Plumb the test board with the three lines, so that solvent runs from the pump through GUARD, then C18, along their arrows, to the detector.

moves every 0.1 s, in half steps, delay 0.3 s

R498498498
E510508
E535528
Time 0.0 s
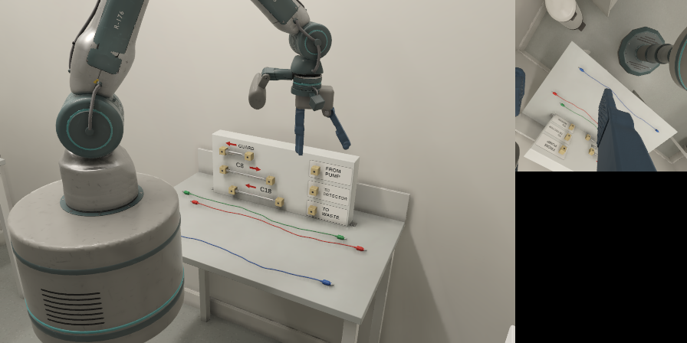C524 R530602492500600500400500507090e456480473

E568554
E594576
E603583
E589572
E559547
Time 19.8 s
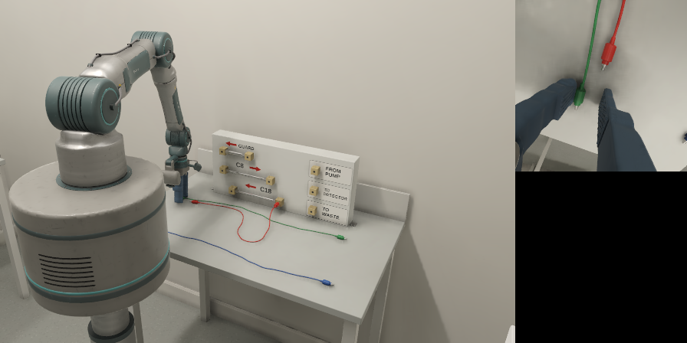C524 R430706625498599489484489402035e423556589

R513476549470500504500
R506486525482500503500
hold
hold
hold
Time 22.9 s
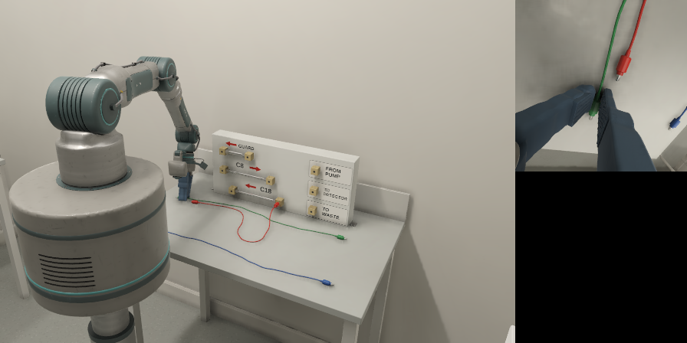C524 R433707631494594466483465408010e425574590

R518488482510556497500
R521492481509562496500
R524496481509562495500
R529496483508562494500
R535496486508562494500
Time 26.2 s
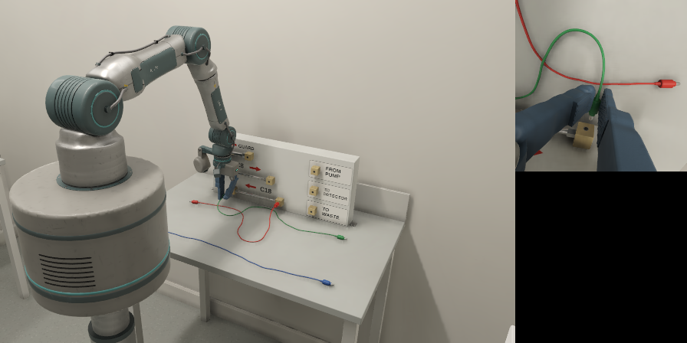C524 R473701624498600505412496547010e452554579

R508496519
hold
R502496508
hold
hold
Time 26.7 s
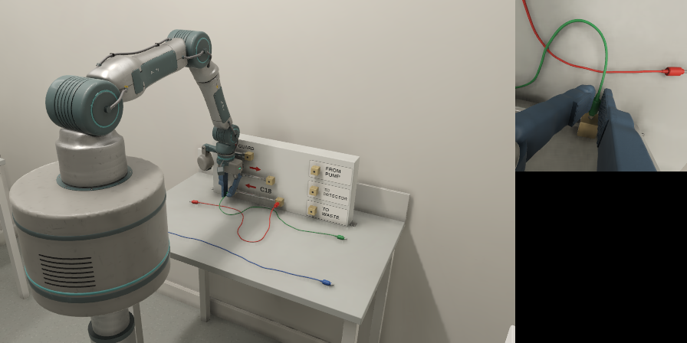C524 R475701628498600504412496548010e452556579

R501496502502500499511
R499498498
R496502502511498494500
R495506503520498491500
R495508503526500488500
R499506503525502487500
R502504499515502490500
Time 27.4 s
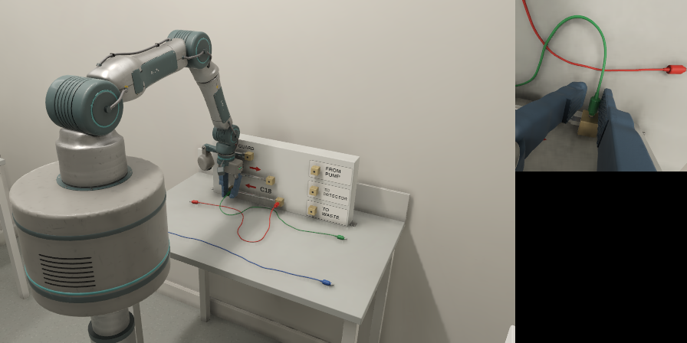C524 R475702628500600509412496547021e452555579

R504500498507500496500
hold
hold
hold
R496498497500500500479
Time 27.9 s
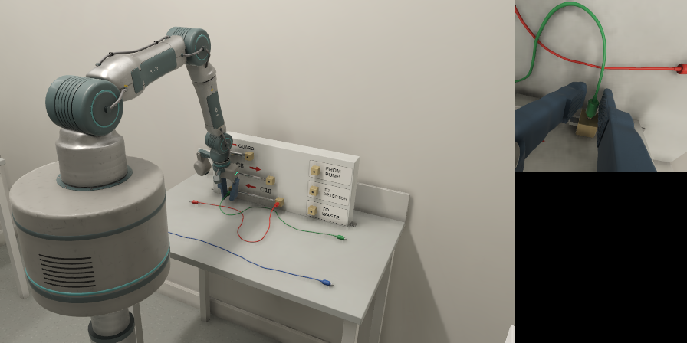C524 R476704629508597522412496547021e452554579

hold
hold
R498496496
hold
R498494501496500502500
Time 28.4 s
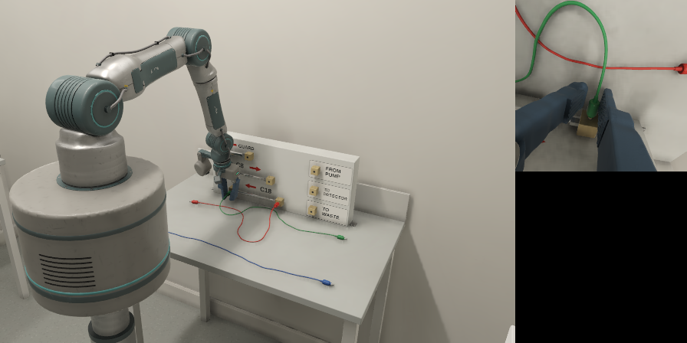C524 R476704629507597522412496547012e452554579

R502494504491500505500
R504494507
R506494510497498499500
R507494512
hold
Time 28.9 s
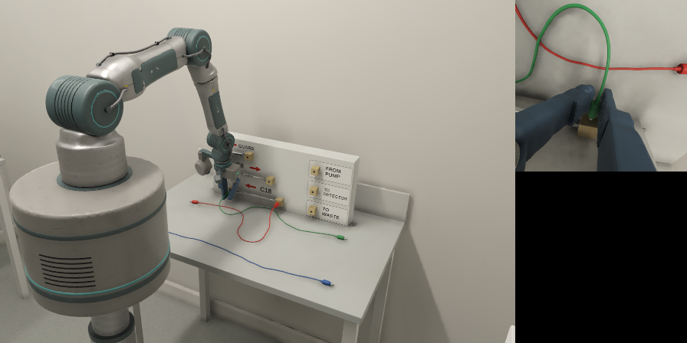C524 R476704629505598519412496548011e452555579

R501494502
R497494495
R496494493
hold
hold
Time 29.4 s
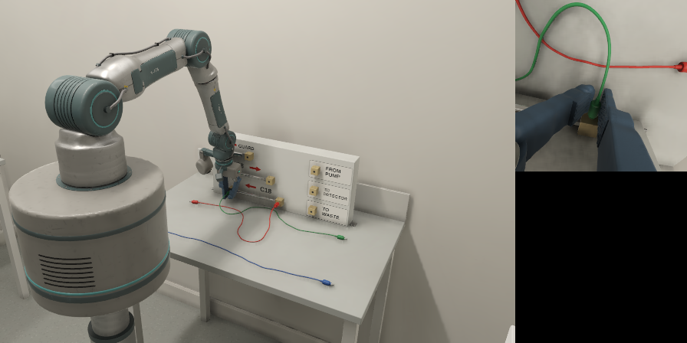C524 R476704630505598517412496547011e452555579

R498496496
hold
hold
hold
R499498498
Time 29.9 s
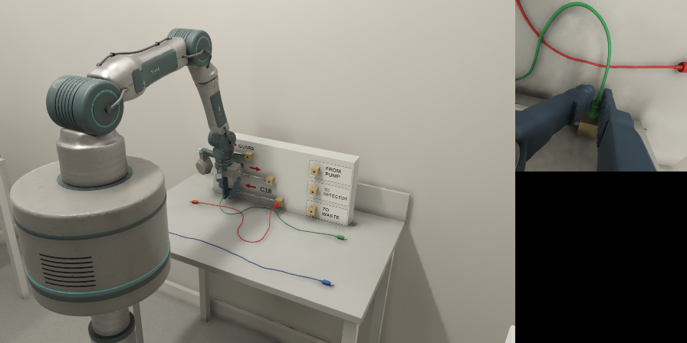C524 R476704630505598518412496547011e452555579

hold
hold
hold
R499498498500500500513
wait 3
R498496496
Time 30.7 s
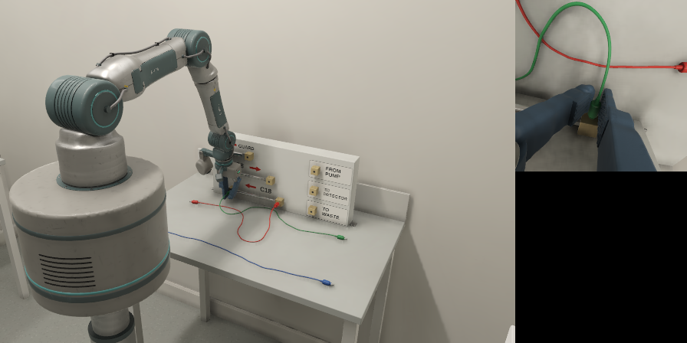C524 R476704630505598518412496547021e452555579

R493492490
R487486480
R478470464
R479456452501504502500
R497442445500510504500
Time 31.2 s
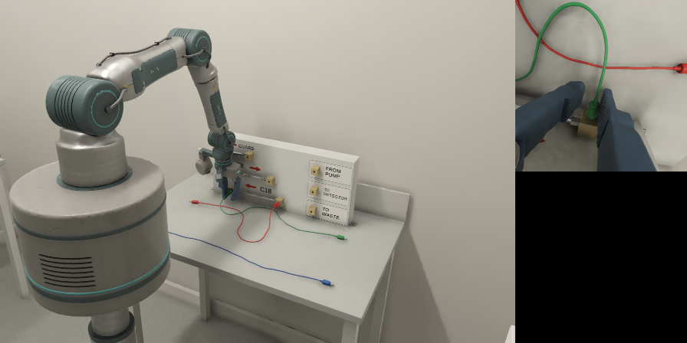C524 R475703628505598518412496547024e452554579

R529440436499520507492
R569450432502532511500
R598464431502542515500
R615474431505548516500
R618478429505550515500
